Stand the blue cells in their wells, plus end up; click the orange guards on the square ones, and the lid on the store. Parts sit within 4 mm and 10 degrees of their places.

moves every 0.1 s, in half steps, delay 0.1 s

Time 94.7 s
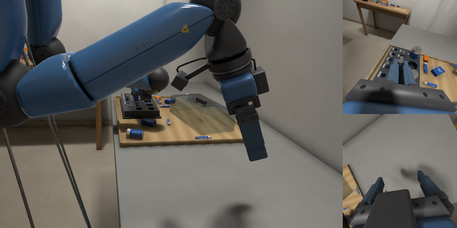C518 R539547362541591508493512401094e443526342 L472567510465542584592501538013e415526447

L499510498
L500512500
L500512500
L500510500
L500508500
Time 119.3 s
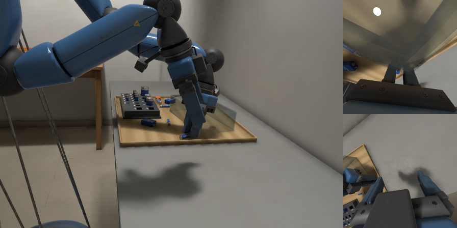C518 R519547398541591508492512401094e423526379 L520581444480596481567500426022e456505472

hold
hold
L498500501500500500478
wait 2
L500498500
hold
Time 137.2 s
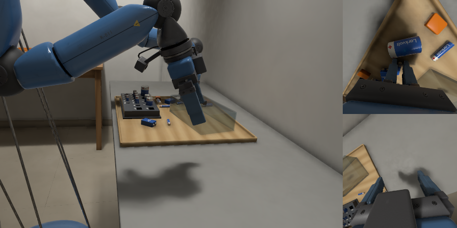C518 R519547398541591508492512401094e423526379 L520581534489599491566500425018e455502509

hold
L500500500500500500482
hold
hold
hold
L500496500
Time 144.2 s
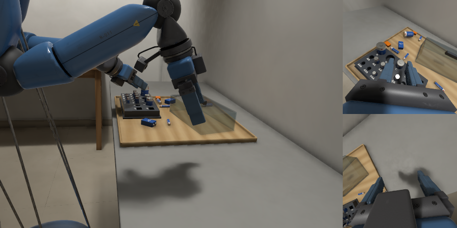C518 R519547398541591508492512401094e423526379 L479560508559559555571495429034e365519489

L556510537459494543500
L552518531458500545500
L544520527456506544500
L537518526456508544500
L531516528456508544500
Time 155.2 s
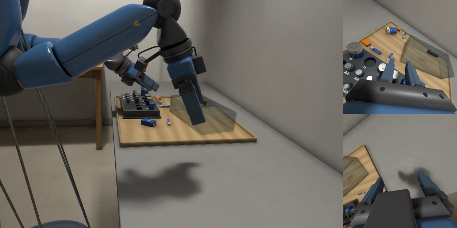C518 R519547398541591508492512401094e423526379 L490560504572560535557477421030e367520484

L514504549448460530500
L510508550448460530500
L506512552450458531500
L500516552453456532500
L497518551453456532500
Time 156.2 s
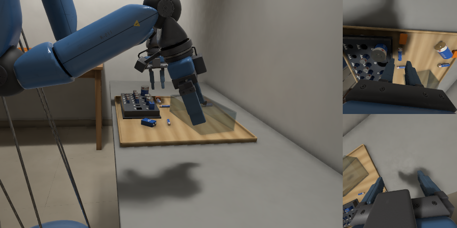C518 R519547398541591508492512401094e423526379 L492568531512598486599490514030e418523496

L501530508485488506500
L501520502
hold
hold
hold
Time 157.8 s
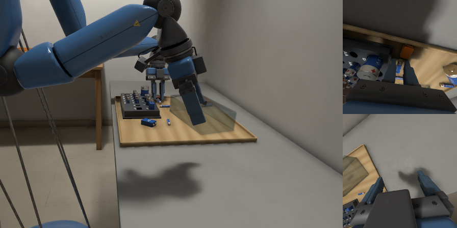C518 R519547398541591508492512401094e423526379 L492581533508596473596500526022e423521502

L500502500
hold
L500500500
hold
L500500500500500500478
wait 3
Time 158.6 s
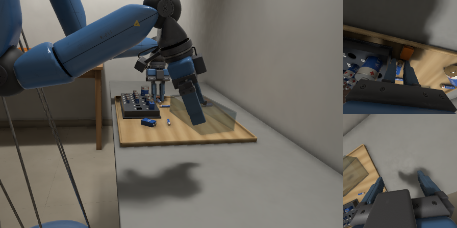C518 R519547398541591508492512401094e423526379 L492581533507596473597500526022e424521502

hold
hold
L500494500503500501500
L499476498504502500500
L500456494511504500500
L496442484526506500500
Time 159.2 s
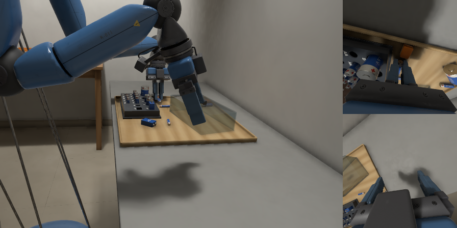C518 R519547398541591508492512401094e423526379 L492579533507597475597500526013e423521501

L490436476543510500500
L486440465554510499500
L481446458557508502500
L475456454559508506500
L474464452559508506500
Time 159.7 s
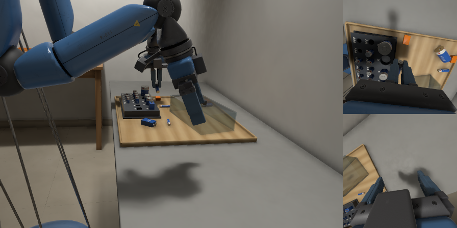C518 R519547398541591508492512401094e423526379 L490563526506599515598491516013e414525489

L476472452558510504500
L476480452556510505500
L475486450557510507500
L475490450559510506500
L476496447558512504500
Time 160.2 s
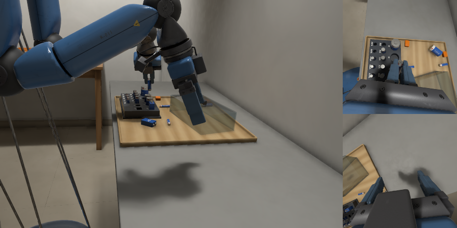C518 R519547398541591508492512401094e423526379 L483556512505577564600492502013e402526483

L478504446558512504500
L476520447556512505500
L476532453549510504500
L481538471531506502500
L490538487514502503500
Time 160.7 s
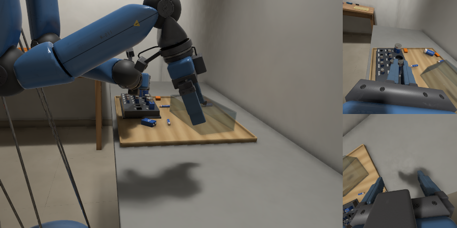C518 R519547398541591508492512401094e423526379 L476559498512533594599498488013e401526482

L495524498
L498508501
hold
L500500500
hold
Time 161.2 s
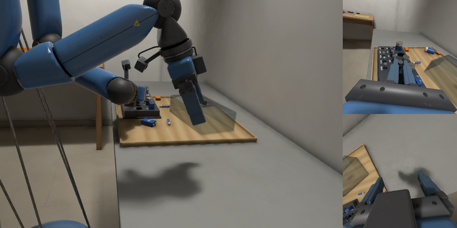C518 R519547398541591508492512401094e423526379 L475565496512527595599500487013e403526481

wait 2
L500500500
L500504500499502498500
L500508500
L500510500
L500510500
L500510500
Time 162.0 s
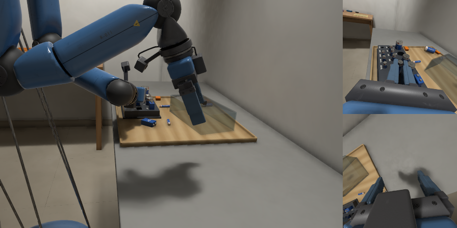C518 R519547398541591508492512401094e423526379 L475566496513527595599500486013e403526481

L500510500
L500512500
L500512500
L500510500
L500510500
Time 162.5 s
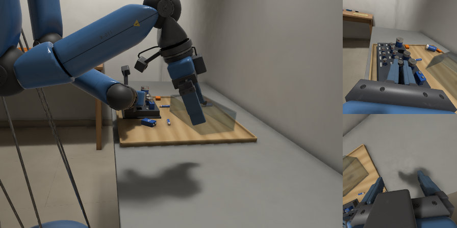C518 R519547398541591508492512401094e423526379 L475569496513528595599500486013e404526481

L500510500
hold
L497502499
hold
L500500500
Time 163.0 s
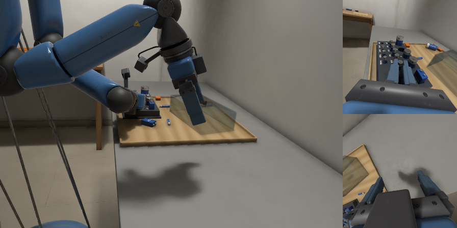C518 R519547398541591508492512401094e423526379 L475571496513528595599500486013e405526480

hold
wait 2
L502500499
hold
hold
L500498500498500501510
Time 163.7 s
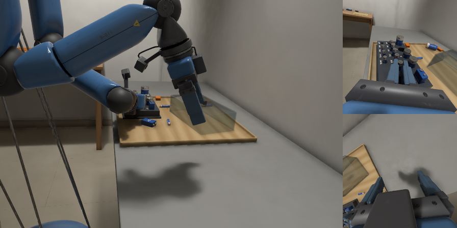C518 R519547398541591508492512401094e423526379 L475571496513527595599500486013e405526480

L500498500498500501506
L500500500500500500500
hold
hold
hold
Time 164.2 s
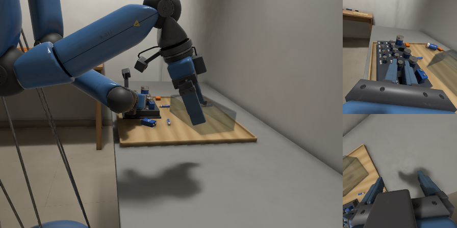C518 R519547398541591508492512401094e423526379 L475571496513528595599500487019e405526480

L500498500
L500488500
L500478500
L500472500
L498470501
L500472506494494492500
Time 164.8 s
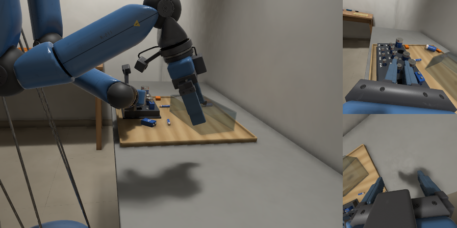C518 R519547398541591508492512401094e423526379 L475567496513528595599500486019e404526481

L503474514486488482500
L507476523474478469500
L510480530466468460500
L513486531465464456500
L514490529464462454500
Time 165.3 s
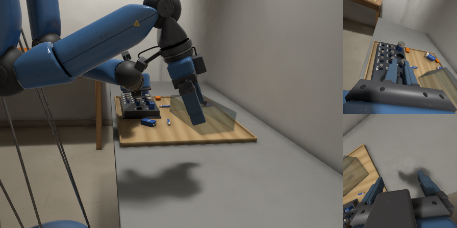C518 R519547398541591508492512401094e423526379 L476561500507540591598481501019e402526482

L517494525462460455500
L521498524463460457500
L524502521464458459500
L525504520462456460500
L528504516461456462500
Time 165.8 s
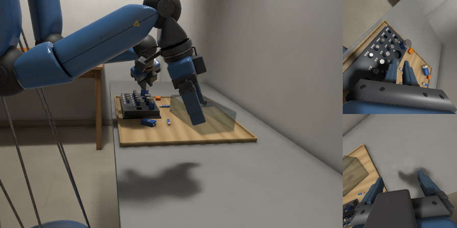C518 R519547398541591508492512401094e423526379 L482560508498571570570451552019e405526483

L528508516461456464500
L530510516460454465500
L529514514458452467500
L528518510458452472500
L528522510457452474500
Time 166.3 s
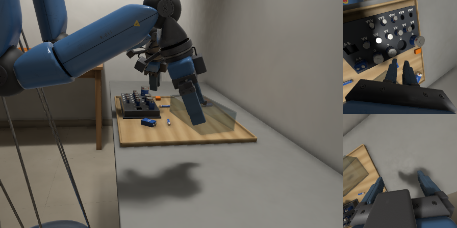C518 R519547398541591508492512401094e423526379 L489562512502591541527460588019e410525485

L524526510457454479500
L518530508460458482500
L510536504471470488500
L505538502484484493500
L500526500495494498500
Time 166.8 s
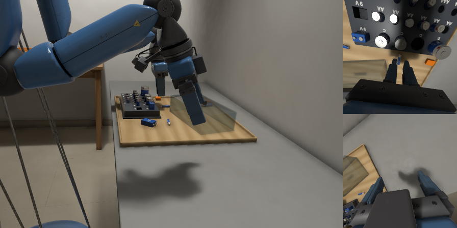C518 R519547398541591508492512401094e423526379 L496570515512599505479498598019e413525488

hold
hold
hold
hold
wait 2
L500508500
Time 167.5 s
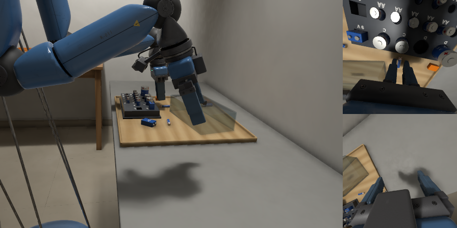C518 R519547398541591508492512401094e423526379 L496574515513599503476500597019e412525488

L500518500
L500524500
L498526501
L498522501
L500518500
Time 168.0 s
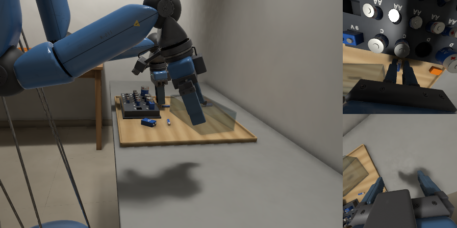C518 R519547398541591508492512401094e423526379 L496579515513599503476500597019e412525488

L500512500
L500506500
hold
hold
hold
